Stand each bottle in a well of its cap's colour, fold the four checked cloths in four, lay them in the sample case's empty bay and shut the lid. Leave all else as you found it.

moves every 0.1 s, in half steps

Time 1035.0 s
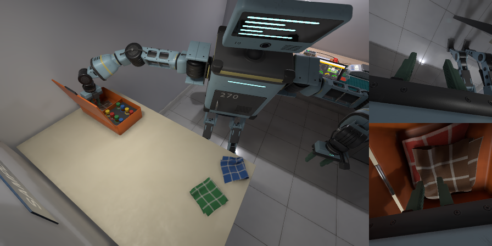C548 R370695450496600494554507584026e442616472 L667676348503600506407500536054e724620394

R499444495492500505506e513490540
R507430500497496501500
R518426501500494500511
R533428499503490499500
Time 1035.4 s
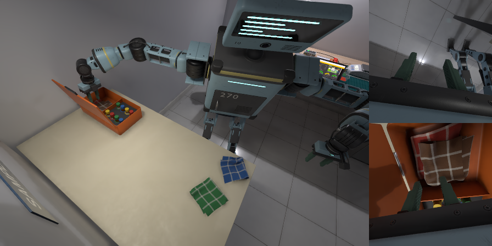C548 R372681450495600492552509585037e446612481 L667676348503600506407500536054e724620394

R547434495504488498506
R555442489504484498500
R561450483504478498500
R565456480505472496500
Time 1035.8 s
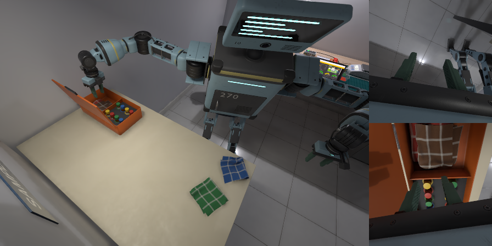C548 R385667447497600495538505592043e451607491 L667676348503600506407500536054e724620394

R569464478505470496505e519490530
R569468473504470498500
R571472470504472498500
R572476468504472498500
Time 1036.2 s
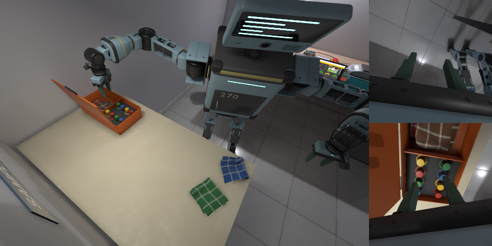C548 R400660442498600499517502599048e455604497 L667676348503600506407500536054e724620394

R571482465502470497504
R571486463502470497500
R570492460504468498500e502502501
R567498458501466498500e498508499
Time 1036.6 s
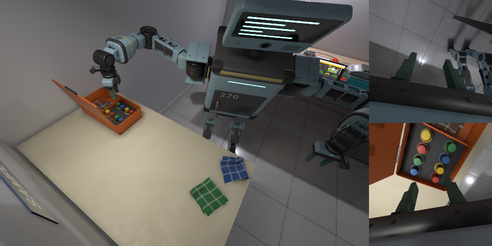C548 R414657434499600501496499600052e457603499 L667676348503600506407500536054e724620394

R564500459499466497500
R561500459499466497500
R562502458501464498500
R563500456500464500500
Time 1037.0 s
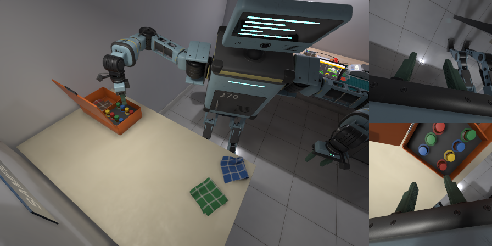C548 R430657424500600501467499594052e456603497 L667676348503600506407500536054e724620394

R562500458500466500500
R560500457499466497500e482512475
R554500460499468497503e482512475
R545502466501474498500e483510474
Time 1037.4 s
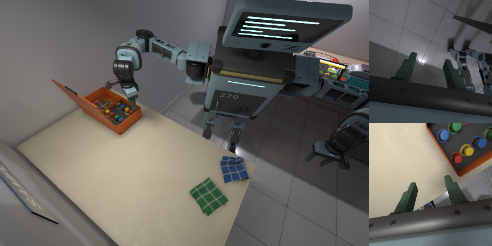C548 R442657415500600501445499583055e452605492 L667676348503600506407500536054e724620394

R536502475500480500500
R527500479498486499500
R515498486498492499500
R506500494500496500500
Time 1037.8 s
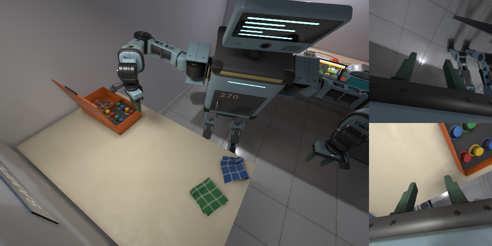C548 R447657411500600501437499578055e450606488 L667676348503600506407500536054e724620394

hold
hold
R514502488501494498500
R530502473501486498500
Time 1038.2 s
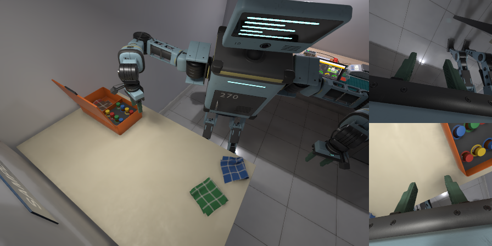C548 R449658410500600501434499575055e449606487 L667676348503600506407500536054e724620394

R544504456500480500500
R558506446500474500500
R567508437500470500500
R571510435500468500500
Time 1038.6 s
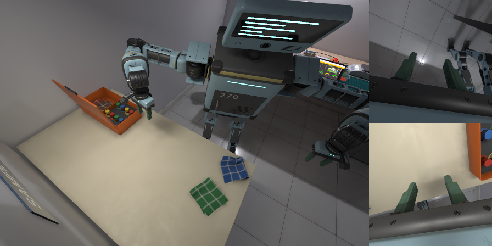C548 R462659398500600501421499561055e443609474 L667676348503600506407500536054e724620394

R571510435498466499500
R571512438498466499500
R571514438500468500500
R574516437501468498500e496528393
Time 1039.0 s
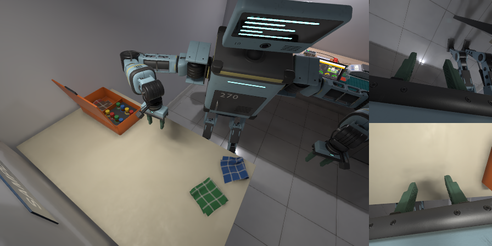C548 R476661386500600501409499542055e439616452 L667676348503600506407500536054e724620394

R573514439501468498500
R573514439498466499500
R574518441498468499500
R576518442500468500500
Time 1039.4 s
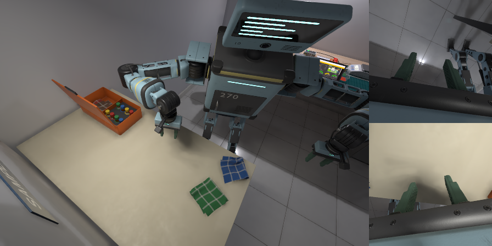C548 R494665371500600501401500515055e442621429 L667676348503600506407500536054e724620394

R576518442500468500500
R576520445498470499500
R576522445498472499500
R576524445500472500500e549516417
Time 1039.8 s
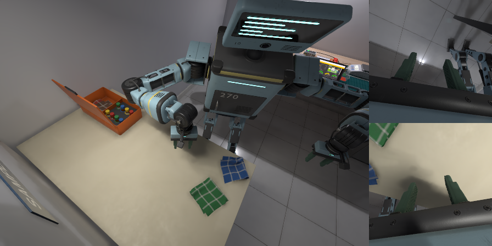C548 R511670358500600501400500493055e450627408 L667676348503600506407501536054e724620394

R575526447500470500500
R575528447498470499500
R574530449498472499500
R573530448500472500500
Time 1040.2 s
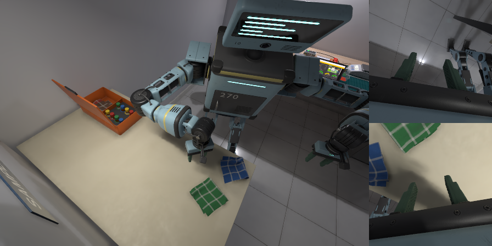C548 R527676347500600501404500471055e463631392 L667676348503600506407501536054e724620394

R573532448500470500500
R574534449498472499500
R571538451498476499500e567510453
R565538452498478499500
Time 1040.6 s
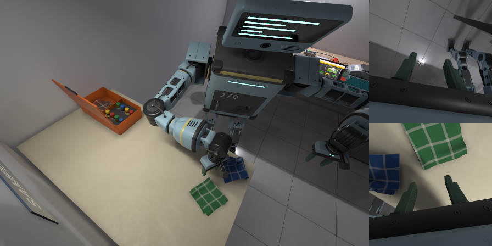C548 R543684336500600501412500453055e478634381 L667676348503600506407500536054e724620394

R556536461500482500500
R546530469500484500500
R532524477498488499500
R524518484498492499500
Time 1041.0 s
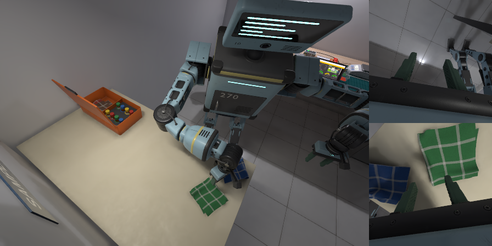C548 R552690329500600501418500443055e489636375 L667676348503600506407500536054e724620394

R512510491
hold
hold
hold
R499512497500500500496
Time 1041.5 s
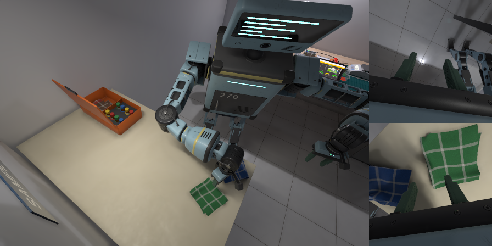C548 R553691329500600501418500443055e491637374 L667676348503600506407500536054e724620394

R500528496500498500490
R501546494500496500500
R500556493500494500500
R500556496
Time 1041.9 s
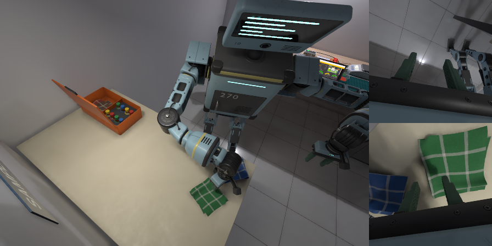C548 R553700327500600501420500440045e493641375 L667676348503600506407500536054e724620394

R501546498
R500534500
R499524502
hold
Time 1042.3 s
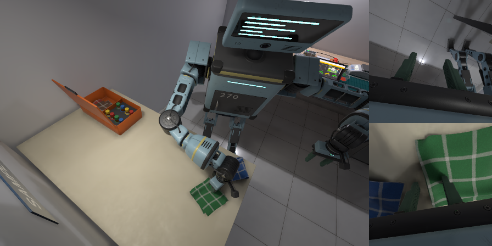C548 R553708327500600501420500440045e494645376 L667676348503600506407500536054e724620394

R500504500
hold
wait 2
R500506500
R500510500
